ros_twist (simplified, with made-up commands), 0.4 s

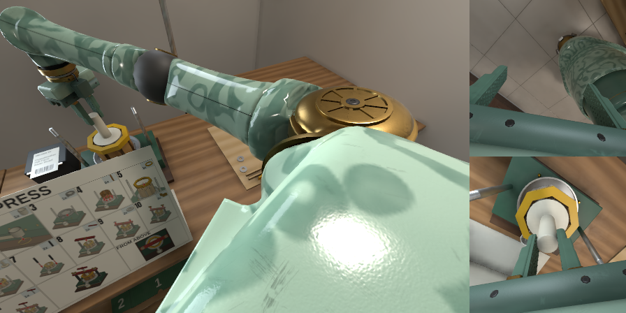R 643 -271 1057, 0 0 -100, 16 -99 0, 27. L 154 336 781, -1 0 -100, 0 -100 0, 110. Base. Head -63 51. Camera 88 -68 1407, 29 -57 -77, -89 -46 0

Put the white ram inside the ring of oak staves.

right_twist: {linear: {x: 0.001, y: -0.001, z: -0.094}, angular: {x: 0.00, y: 0.00, z: 0.00}}
right_gripper: {position: 0.017}
left_twist: {linear: {x: 0.000, y: 0.000, z: 0.000}, angular: {x: 0.00, y: 0.00, z: 0.00}}
left_gripper: {position: 0.110}
cmd_vel: {linear: {x: 0.000, y: 0.000}, angular: {z: 0.000}}
head: {pan: 0.00, tilt: 0.00}
